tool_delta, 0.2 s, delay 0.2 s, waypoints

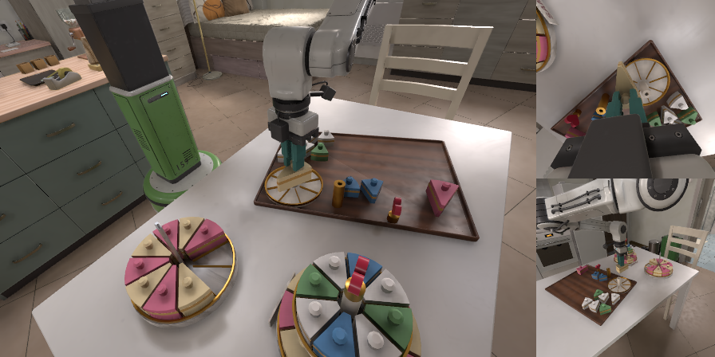R 23 341 437, 0 100 0, -67 0 74, 16. Base. Camera 484, -7 66 75, 99 10 0

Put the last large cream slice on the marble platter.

R605502489500501524495 B500500500
